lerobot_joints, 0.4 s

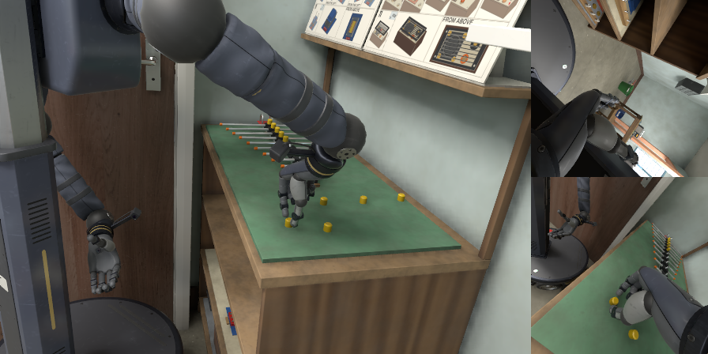R joints 89 129 -121 108 124 -60 -102, 159 -499 833, 0 1 -100, 50 87 0, 11, tips 15 29 125, 15 65 125, 6 44 74, -10 40 66, -22 39 59. L joints -6 4 -58 44 104 -69 12, 0 -104 621, -67 -57 48, 5 61 79, 96, tips 15 12 123, 21 -106 124, 4 -106 125, -13 -107 122, -28 -104 102. Torso joints 693. Base. Camera -488 -865 1217, 77 51 -38, 58 -81 9
{"right_j1.pos": 88.8, "right_j2.pos": 129.0, "right_j3.pos": -120.7, "right_j4.pos": 107.5, "right_j5.pos": 123.6, "right_j6.pos": -60.1, "right_j7.pos": -101.5, "right_grip.pos": 11, "right_thumb_x.pos": 15.2, "right_thumb_y.pos": 28.6, "right_thumb_z.pos": 124.6, "right_index_x.pos": 15.2, "right_index_y.pos": 65.3, "right_index_z.pos": 125.5, "right_middle_x.pos": 6.1, "right_middle_y.pos": 43.6, "right_middle_z.pos": 74.3, "right_ring_x.pos": -10.3, "right_ring_y.pos": 40.3, "right_ring_z.pos": 66.0, "right_little_x.pos": -21.5, "right_little_y.pos": 39.4, "right_little_z.pos": 59.3, "left_j1.pos": -6.3, "left_j2.pos": 4.2, "left_j3.pos": -57.8, "left_j4.pos": 44.1, "left_j5.pos": 104.2, "left_j6.pos": -69.4, "left_j7.pos": 12.4, "left_grip.pos": 100, "left_thumb_x.pos": 15.0, "left_thumb_y.pos": 12.0, "left_thumb_z.pos": 123.1, "left_index_x.pos": 21.1, "left_index_y.pos": -105.7, "left_index_z.pos": 124.2, "left_middle_x.pos": 4.0, "left_middle_y.pos": -106.2, "left_middle_z.pos": 125.3, "left_ring_x.pos": -12.6, "left_ring_y.pos": -106.9, "left_ring_z.pos": 121.5, "left_little_x.pos": -28.1, "left_little_y.pos": -104.4, "left_little_z.pos": 102.2, "t1.pos": 692.6, "forward.pos": 0.0, "left.pos": 0.0, "turn_left.pos": 0.0}

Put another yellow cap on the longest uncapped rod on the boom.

{"right_j1.pos": 89.3, "right_j2.pos": 128.6, "right_j3.pos": -122.0, "right_j4.pos": 106.9, "right_j5.pos": 123.5, "right_j6.pos": -59.4, "right_j7.pos": -102.1, "right_grip.pos": 0, "right_thumb_x.pos": 15.3, "right_thumb_y.pos": 36.5, "right_thumb_z.pos": 124.6, "right_index_x.pos": 16.5, "right_index_y.pos": 57.3, "right_index_z.pos": 125.6, "right_middle_x.pos": 5.8, "right_middle_y.pos": 43.8, "right_middle_z.pos": 73.7, "right_ring_x.pos": -10.4, "right_ring_y.pos": 40.5, "right_ring_z.pos": 66.0, "right_little_x.pos": -20.6, "right_little_y.pos": 39.0, "right_little_z.pos": 59.4, "left_j1.pos": -6.3, "left_j2.pos": 4.1, "left_j3.pos": -57.8, "left_j4.pos": 44.0, "left_j5.pos": 104.3, "left_j6.pos": -69.4, "left_j7.pos": 12.4, "left_grip.pos": 100, "left_thumb_x.pos": 15.0, "left_thumb_y.pos": 12.0, "left_thumb_z.pos": 123.1, "left_index_x.pos": 21.1, "left_index_y.pos": -105.6, "left_index_z.pos": 124.2, "left_middle_x.pos": 4.0, "left_middle_y.pos": -106.2, "left_middle_z.pos": 125.3, "left_ring_x.pos": -12.6, "left_ring_y.pos": -106.9, "left_ring_z.pos": 121.5, "left_little_x.pos": -28.1, "left_little_y.pos": -104.4, "left_little_z.pos": 102.2, "t1.pos": 692.6, "forward.pos": 0.1, "left.pos": 0.0, "turn_left.pos": 0.0}
